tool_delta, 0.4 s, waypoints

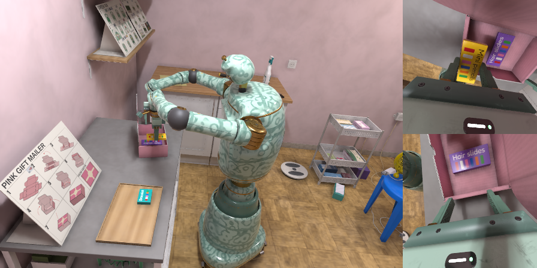R -208 794 1415, 9 90 -42, -98 0 -21, 76. L -163 754 1205, 0 100 0, -20 0 98, 45. Base. Camera 877, 5 51 86, 100 -10 0

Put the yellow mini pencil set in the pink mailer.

R496500507500499500501 L518532560499501498494 B500500500
